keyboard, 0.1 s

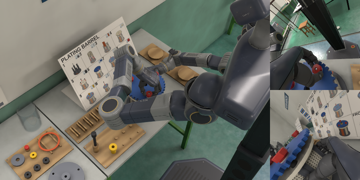R 82 1246 1016, -25 14 -96, -97 0 25, 86, tips 15 -8 124, 21 93 126, 4 93 126, -13 93 122, -28 91 108. L 86 1153 893, 0 100 0, -98 0 22, 20, tips 22 -30 124, 24 -66 125, 5 -64 124, -10 -43 56, -22 -42 51. Base. Camera 1331, 2 78 62, 100 -2 0

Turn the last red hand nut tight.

R> x15 L> x13 thumb 4 8 2 index 0 -4 1 middle 0 -4 1
